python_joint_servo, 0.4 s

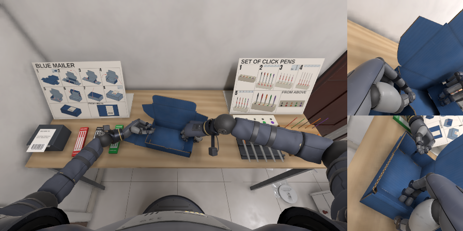R joints 46 46 -79 111 55 -43 -10, 426 -82 48, 9 -2 -100, 31 95 0, 25, tips 15 26 124, 23 66 125, 7 66 124, -10 41 63, -21 39 57. L joints 11 31 -30 72 132 -51 -28, 474 107 54, -23 -96 -17, -97 24 -3, 0, tips 20 -40 124, 18 -50 124, 6 -44 64, -10 -42 57, -22 -41 52. Torso joints 770. Base. Head 0 54. Camera 119 0 671, 59 0 -81, 0 -100 0
right.servo_j([0.801, 0.803, -1.377, 1.931, 0.957, -0.754, -0.169])
right.gripper.move(0.025)
right.move_thumb(0.015, 0.026, 0.124)
right.move_index(0.023, 0.066, 0.125)
right.move_middle(0.007, 0.066, 0.124)
right.move_ring(-0.010, 0.041, 0.063)
right.move_little(-0.021, 0.039, 0.057)
left.servo_j([0.192, 0.535, -0.518, 1.252, 2.301, -0.898, -0.482])
left.gripper.move(0.000)
left.move_thumb(0.020, -0.040, 0.124)
left.move_index(0.018, -0.050, 0.124)
left.move_middle(0.006, -0.044, 0.064)
left.move_ring(-0.010, -0.042, 0.057)
left.move_little(-0.022, -0.041, 0.052)
torso.move(0.770)
base.move(0.000, 0.000, 0.000)
head.move(-0.002, 0.948)

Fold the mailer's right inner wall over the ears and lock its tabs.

right.servo_j([0.766, 0.783, -1.395, 1.867, 0.945, -0.704, -0.202])
right.gripper.move(0.008)
right.move_thumb(0.015, 0.030, 0.124)
right.move_index(0.023, 0.062, 0.125)
right.move_middle(0.007, 0.062, 0.124)
left.servo_j([0.200, 0.527, -0.527, 1.224, 2.294, -0.901, -0.475])
left.move_thumb(0.015, -0.041, 0.124)
left.move_index(0.016, -0.054, 0.125)
left.move_middle(0.006, -0.044, 0.070)
left.move_ring(-0.010, -0.041, 0.063)
left.move_little(-0.021, -0.040, 0.056)
torso.move(0.769)
